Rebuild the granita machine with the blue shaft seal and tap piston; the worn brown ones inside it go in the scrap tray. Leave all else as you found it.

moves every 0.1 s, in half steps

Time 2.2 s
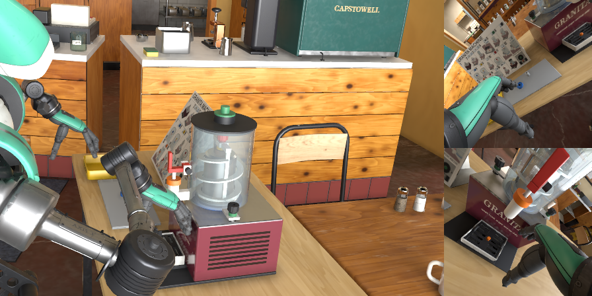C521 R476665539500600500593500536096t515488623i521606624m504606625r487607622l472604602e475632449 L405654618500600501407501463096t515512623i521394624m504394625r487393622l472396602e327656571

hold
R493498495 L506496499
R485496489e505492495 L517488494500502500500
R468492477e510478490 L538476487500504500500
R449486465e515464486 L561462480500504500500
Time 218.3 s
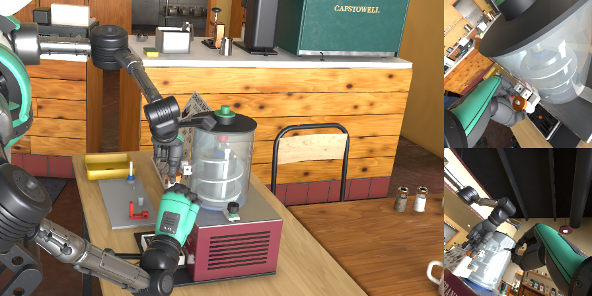C521 R490629511527514595504401514002t515536624i516560625m507545562r490543556l478542551e431594422 L481638561504600500496500400016t515474624i515430625m507455563r490458556l478459551e432572602

hold
hold
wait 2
L500492500t503481494i502519494e499490502
L499482502t503483495i502517495e499476497
L499476502t502484496i502516496e498472499
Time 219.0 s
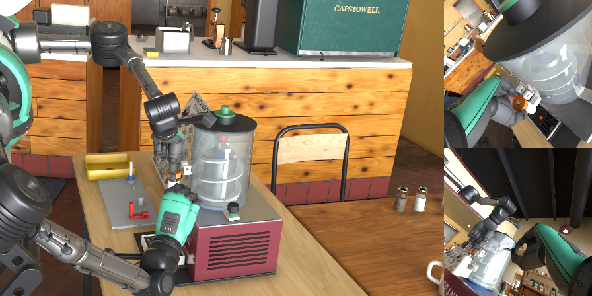C521 R490629511527514595504401513002t515536624i516560625m507545562r490543556l478542551e431594422 L481635561504600500496500400017t516474624i515430625m507455563r490457556l478458551e432570602

L499474502t501485496i502515497e498472499
L490478505i502514497e497482508
L481476514t501486497e493472519
L463482536500502500500e484458540
L446490556501506503500t501487497i501514497e471464564
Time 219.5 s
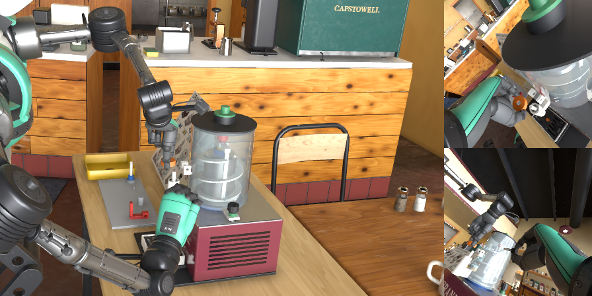C521 R490629511527514595504401513002t515536624i516560625m507545562r490543556l478542551e431594422 L477630564505600500495500400017t515474624i515430625m507455563r490457556l478458551e430562607

L440498576501510503500i501513497e466474580
L440512590500516504500e453464584
L444516595501518506500e446466584
L444520595501518506500e441484586
L446528592502518504500e438498582
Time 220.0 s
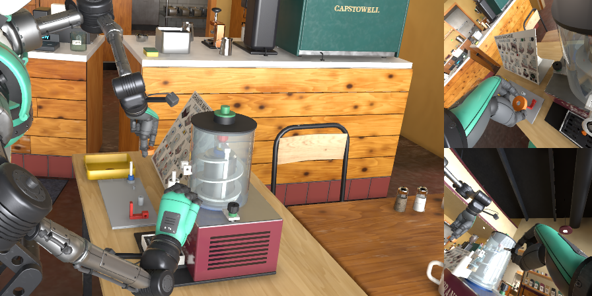C521 R490629511527514595504401514002t515536624i516560625m507545562r490543556l478542551e431594422 L460634589502600499480500402017t515474624i514430625m507455563r490457556l478458551e417554630

L449536588501518503500e434512577
L452548583499514502500e432524573
L456560581500510500500
Re498498499 L460568574501510498500e438544556
L464574567501510498500e431566556
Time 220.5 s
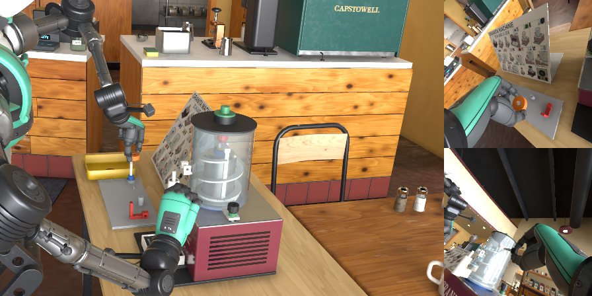C521 R490629511527514595504401514002t515536624i516560625m507545562r490543556l478542551e431594422 L448649611502600499467500405017t515474624i514430625m507455563r490457556l478458551e399561648

L465580566498510499500e423580550
L467582567499510497500e413582544
L467580567499510497500e410572533
L468582565499508497500e417558523
L472584558499508497500e439544511
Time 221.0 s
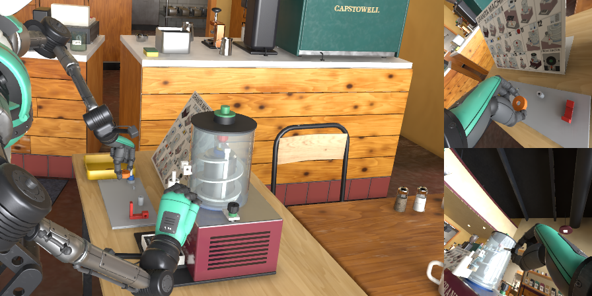C521 R490629511527514595504401514002t515536624i516560625m507545562r490543556l478542551e431594422 L439671629502600498459499409017t515474624i514430625m507455563r490457556l478458551e378580659

L476588549499506497500e457540504
L486580529
L496568510
L503548499
L501532498501500498500
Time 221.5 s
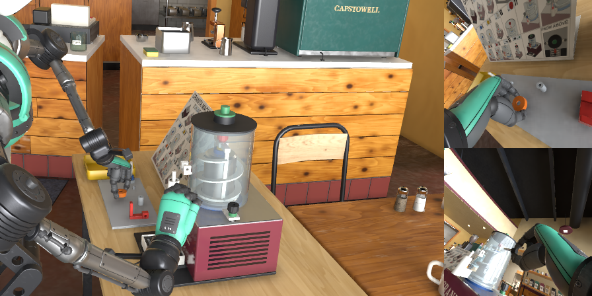C521 R490629511527514595504401514002t515536624i516560625m507545562r490543556l478542551e431594422 L437689634503600498457500410017t515474624i514430625m507455563r490457556l478458551e375589658

L500520500
L499516502t500490498i502510498
Lt500497499i501503499
Lt500501500i500499500
Lt500501500
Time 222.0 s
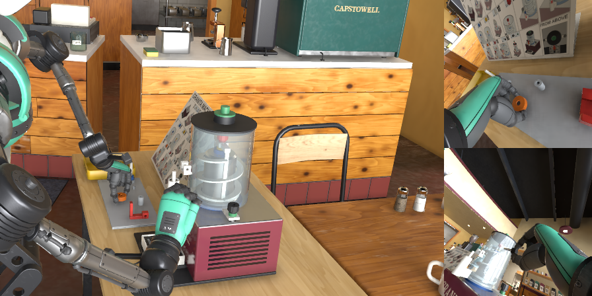C521 R490629511527514595504401514002t515536624i516560625m507545562r490543556l478542551e431594422 L436692634504600499457500410019t515476624i515429625m507455563r490457556l478458551e376591657

Lt500502500i499498500
Li500497500
L500502500t500507500i500494500m500501502r500501501l500501501
Lt500509500i500492500m500501505r500501502
Lt500510500i500492500m500502507r500502506l501502505
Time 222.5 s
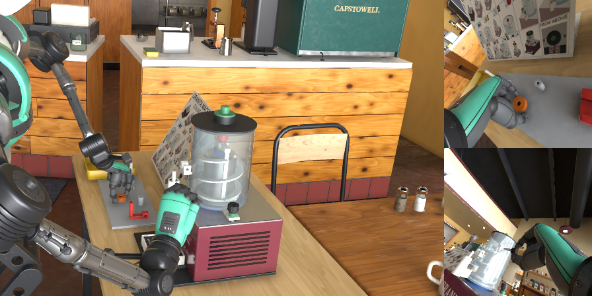C521 R490629511527514595504401513002t515536624i516560625m507545562r490543556l478542551e431594422 L436692634504600499457500410028t515483624i515422625m507456566r490458557l478459552e376591657

Li501494500m500501507r500501504l501501503
Lm500500506r500501506l501501506
L500500500t501500500i501500500m500500504r500501506l500501505
Lt500494500i500504500r500501504
Lt500489499i500510500m500500498r499500500l501500500
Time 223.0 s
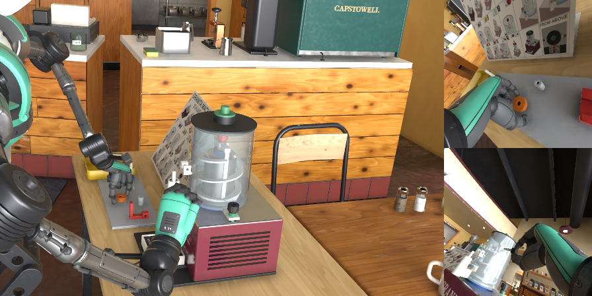C521 R490629511527514595504401514002t515536624i516560625m507545562r490543556l478542551e431594422 L436692634504600499457500410030t515484624i515421625m507457574r490460565l478461559e376591657

Lt501485498i501514499m500500497r500500497l501500497
Lt501488498i501512498m500500497
Lt500507501i500495500m500500503r500500502l500500502
Lt499510501i499492501r500500502l500500502
Lt500511501i499491501r500500502
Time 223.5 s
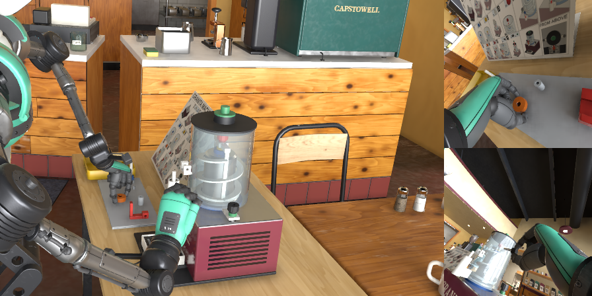C521 R490629511527514595504401514002t515536624i516560625m507545562r490543556l478542551e431594422 L437692634504600499457500410027t515482624i515424625m507457574r490460565l479461559e376591657

Lt500506500i499494500r500500501l500500501
Lt500501500i499496500
Lt500498500
hold
L500498500i500500501
L500486500i500501500
L500470500t500497500i501502500
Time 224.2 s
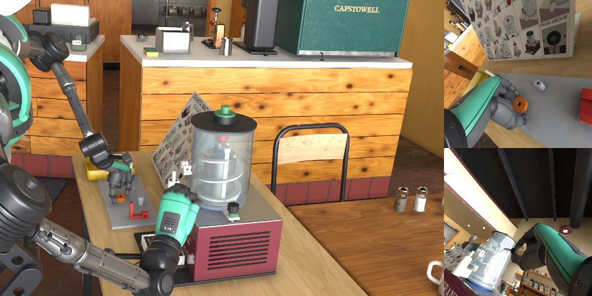C521 R490629511527514595504401514002t515536624i516560625m507545562r490543556l478542551e431594422 L436691634504600499457500410031t515484624i514419626m507457575r490460566l479461560e376590657

L502444497t500492500i501508500
L505422489t500489500i501512500e482466510
L515412469500496500500t500499500i500503500
L525412450501492503500t500495499i500506499m500500498r500500499l500500499
L531412439501492503500t500499500m499500500r500500501l501500500
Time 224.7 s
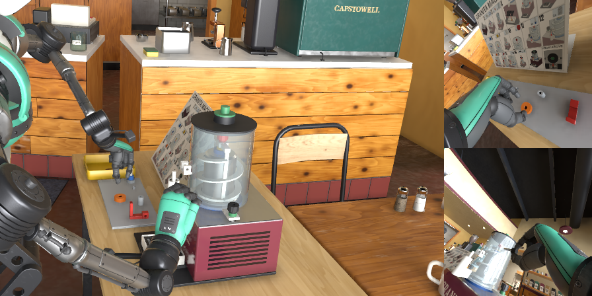C521 R490629511527514595503401513002t515536624i516560625m507545562r490543556l478542551e431594422 L439671628504600499460500408019t515477624i515429626m507457574r490460566l479461560e375584659

L534414436501492503500t500497500i500505500
L532416435501492503500t499500500i500501500m500500501r500500501e569478480
L530414434501492503500t500494499i500506499m500500499r500500498l500500499
L532414435501490503500t500499500i500501500m500499500r500500499l499500500
L533416433501490503500t500495499i500505499m500500499r500500499l500500499
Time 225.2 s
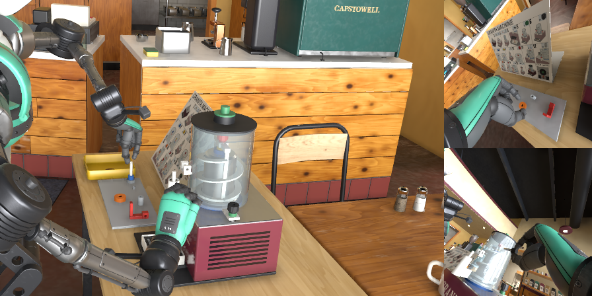C521 R490629511527514595504401514002t515536624i516560625m507545562r490543556l478542551e431594422 L448648611502600499467500405010t515471624i516435625m506457574r490460565l479461559e392579654

L537422431501492503500t500501501i500498501m500500501r500500501l500500501e582462453
L542428427501492503500e586436443
L548440421502488501500e588428425
Re502496501 L552452415500486500500t500501500i499500500e582428412
Re502500501 L556466412499484497500e574434402
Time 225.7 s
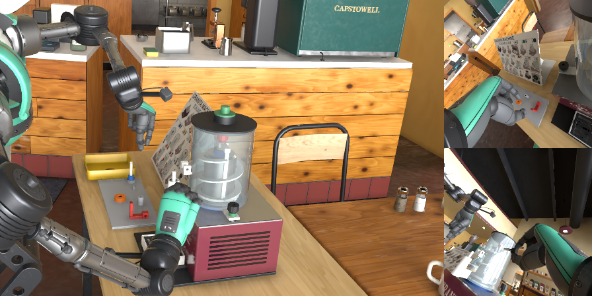C521 R490629511527514595504401513002t515536624i516560625m507545562r490543556l478542551e431594422 L458631592501600500476500403012t515472625i516433626m506457574r490460566l479461560e414563636

L557482411499484497500e567466398
L562482409499484497500e558490402
L561488411499484497500
L557492418498486496500
L551498428498488496500
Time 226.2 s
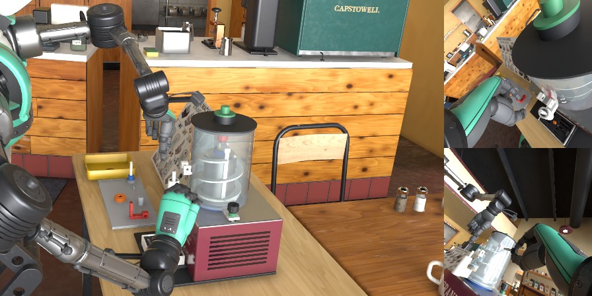C521 R490629511527514595504401514002t515536624i516560625m507545562r490543556l478542551e431594422 L476626566503600500492500400012t515473624i515434626m506457574r490460566l479461560e429561610

L535510456499492497500
L521520482
L510516499
hold
hold
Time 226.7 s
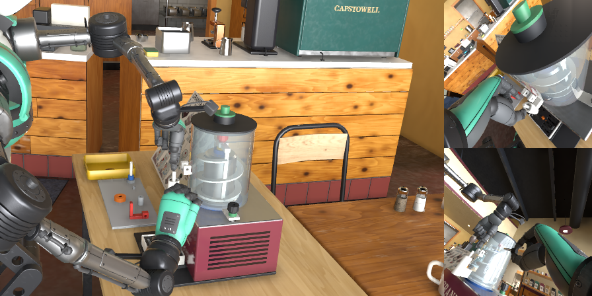C521 R490629511527514595504401514002t515536624i516560625m507545562r490543556l478542551e431594422 L482629560504600500496500400012t515473624i515434626m506457574r490460566l479461560e432564602

hold
hold
L499508502
L498518503
L498524503
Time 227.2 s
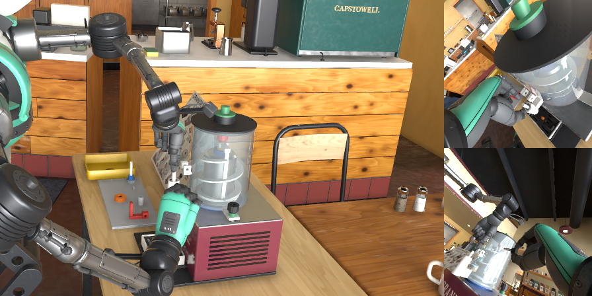C521 R490629511527514595504401513002t515536624i516560625m507545562r490543556l478542551e431594422 L481631561504600500496500400012t515473624i515434626m506457574r490460566l479461560e432565602

L500526504
L500524504500502500500
L499520502e500502500
L499512502
hold
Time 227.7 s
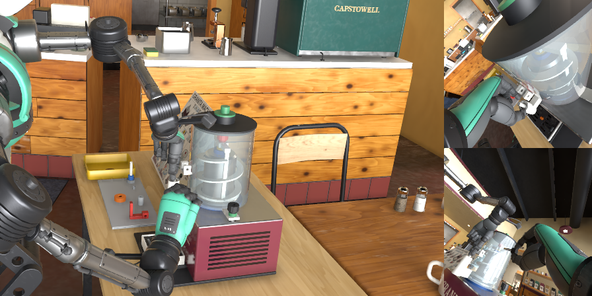C521 R490629511527514595504401514002t515536624i516560625m507545562r490543556l478542551e431594422 L481637561504600500495500400012t515473624i515434626m506457574r490460566l479461560e432567602

L500498500
Lt500497500i500504500
Lt500495500i501506500
Lt500495500i501507500
Lt500495500i501507500
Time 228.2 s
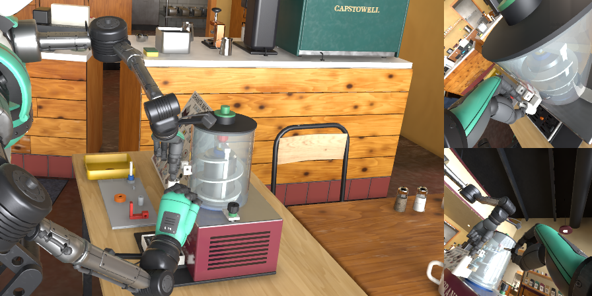C521 R490629511527514595504401514002t515536624i516560625m507545562r490543556l478542551e431594422 L481636561504600500495500400005t515468624i516440626m506457574r490460566l479461560e432567602

Lt500495500i500506500
Lt500495500i501506500
Lt500495500i501507499
Lt500497499i501505498m500500499l500500499
Lt501493497i501508496m500500497r500500497l500500497
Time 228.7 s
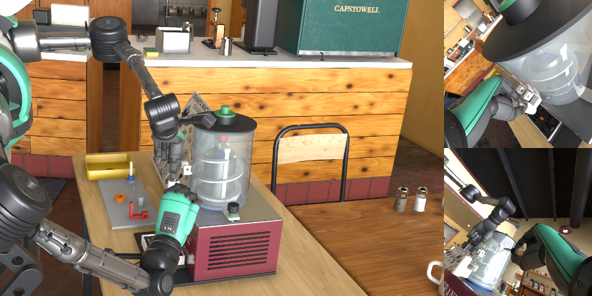C521 R490629511527514595504401514002t515536624i516560625m507545562r490543556l478542551e431594422 L481636561504600500495500400000t515465625i516445626m506457574r490460566l478461559e432567602

Lt501492497i501507497l501500497
Lt501490497i501508498m500500497r500500497
Lt501491498m500500497r500500497l501499497
hold
Li502510497m500500497r500500497l500500498
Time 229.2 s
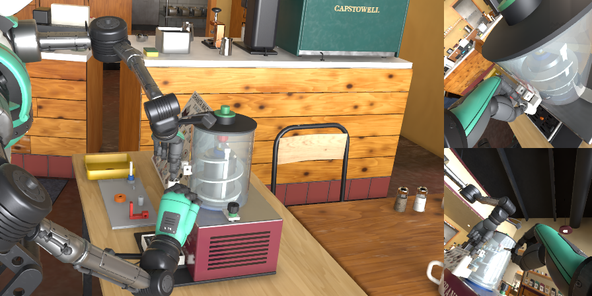C521 R490629511527514595504401514002t515536624i516560625m507545562r490543556l478542551e431594422 L481636561504600500495500400000t515464625i516445626m506457569r490460561l479460555e432567602

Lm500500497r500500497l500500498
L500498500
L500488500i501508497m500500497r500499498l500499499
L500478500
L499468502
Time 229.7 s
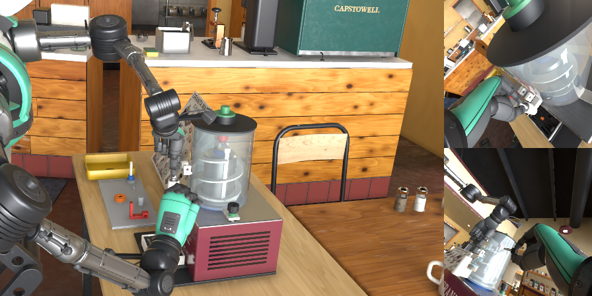C521 R490629511527514595504401514002t515536624i516560625m507545562r490543556l478542551e431594422 L481633561504600500495500400000t515465625i517445626m506456565r491459558l479460553e432566602

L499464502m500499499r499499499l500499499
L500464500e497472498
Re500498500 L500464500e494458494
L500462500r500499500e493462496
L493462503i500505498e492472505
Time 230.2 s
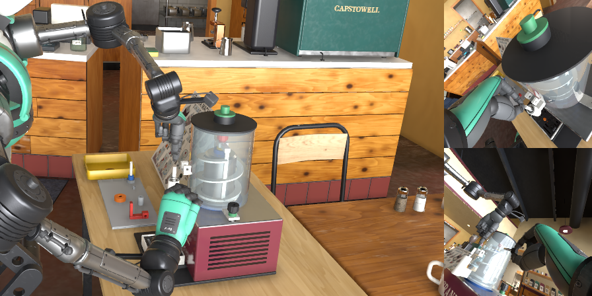C521 R490629511527514595504401513002t515536624i516560625m507545562r490543556l478542551e431594422 L481624561504600500495500400000t516460624i517450625m506455564r490458557l478459552e431558602

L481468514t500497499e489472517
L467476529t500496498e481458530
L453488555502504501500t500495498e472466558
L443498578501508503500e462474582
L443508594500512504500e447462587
